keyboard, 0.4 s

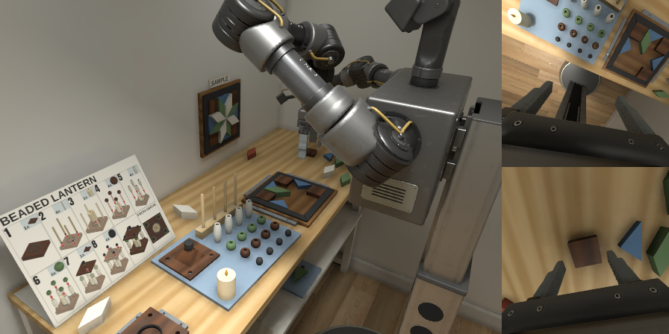R 309 720 1610, 0 100 0, 92 0 -39, 73. L 172 426 935, 0 100 0, 38 0 92, 110. Base. Camera 779, 1 47 88, 100 -3 0

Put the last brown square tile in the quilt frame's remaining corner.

R> d1 f26 s1
